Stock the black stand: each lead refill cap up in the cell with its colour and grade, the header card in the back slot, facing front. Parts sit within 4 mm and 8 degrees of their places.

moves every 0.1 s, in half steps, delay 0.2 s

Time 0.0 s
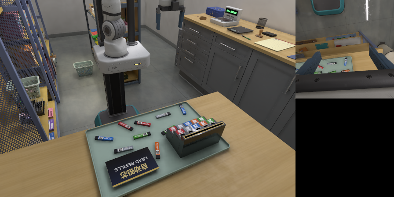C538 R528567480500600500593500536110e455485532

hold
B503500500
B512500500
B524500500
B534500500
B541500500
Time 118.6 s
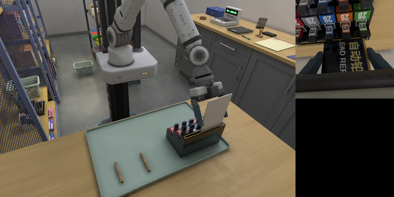C538 R560614364525579444591500541099e502508455

hold
R497494506
R494486513
R489470531500502502500
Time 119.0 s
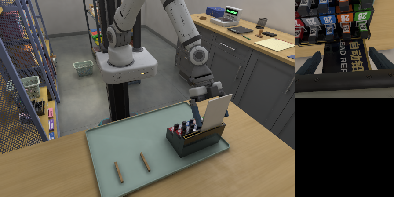C538 R559613365525579444591500541110e501508455

R483450548500508502500
R486434551502520500500
R498428540504538500500
R512432521506552503460
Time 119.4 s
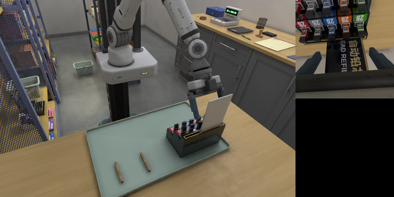C538 R557606372523579443593500537110e497501464

R519438510506558503460
R522446502506558501460
R522452498506558499460
R525456497506558499460
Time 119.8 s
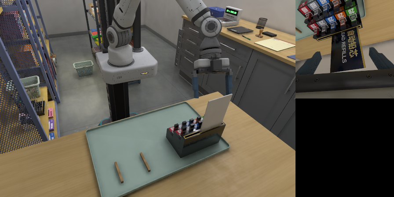C538 R560591376498582442600500496100e502501468

R525460495504556500460
R523464494504556498460
R523470492504556498460
R521476490504554496500
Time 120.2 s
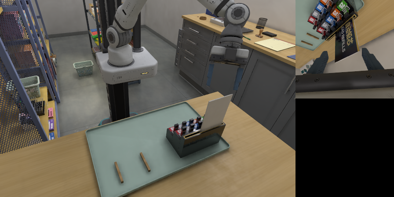C538 R564583376479584449592500462068e511508463

R521480490504552496500
R517486488504552496500
R514494485502550498500
R508510483502546498500
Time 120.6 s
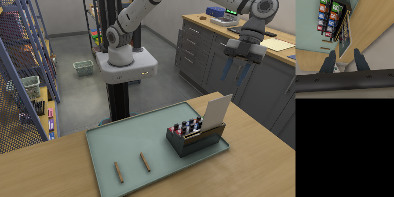C538 R569578374464586464571500429033e521522455

R498526482502540496500
R490534483500530496500
R487530489500516498500
R490520495
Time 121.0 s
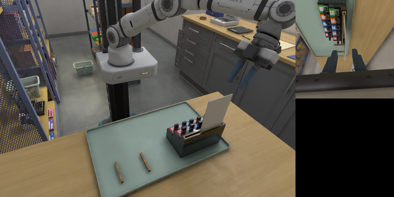C538 R569582370457588479544500410033e527537446

hold
hold
R500500500
hold
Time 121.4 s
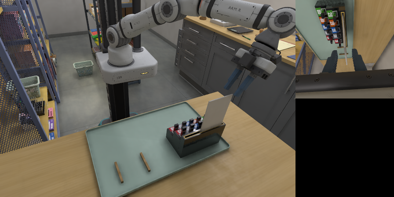C538 R568585369457588480542500409033e527537445

R496506500
R489518495
R483528492
R483530492
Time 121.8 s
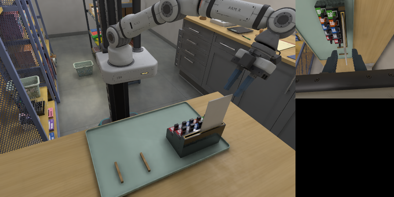C538 R568586369457588480542500409033e526537445

R487526494
R490518497
R494510497
hold
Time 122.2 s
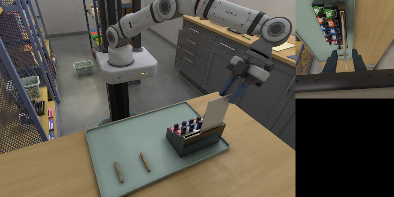C538 R565592368457588480542500409033e524535445

R500502500500500500468
R500502500
hold
hold
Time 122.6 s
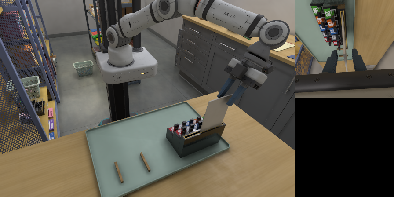C538 R564593367457588480542500409031e524535445

hold
R500500500
hold
hold
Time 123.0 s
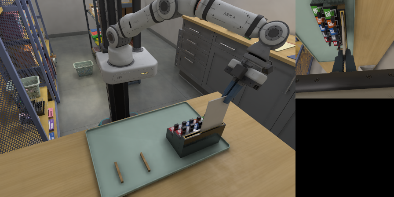C538 R564593367457588480542500409004e524535445

hold
R498494500500500498500
R494488499503502494500
R488478497506502487500
R483474492508500479500
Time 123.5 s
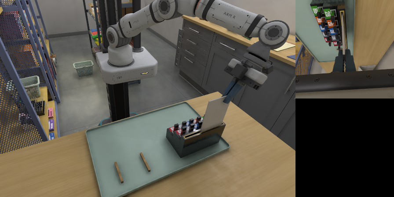C538 R564592367459589482541500409003e523534445

R477474489513500469500
R473478489518500462500
R473484487521500456500
R471490487521500452500
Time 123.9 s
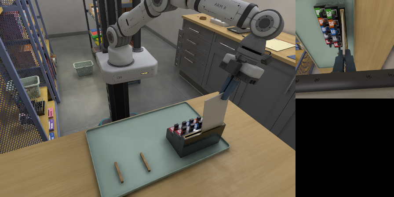C538 R559587365481598491541500409003e514526443

R469498485521500452500
R467504486523500452500
R469514487523500452500
R471520487524500450500
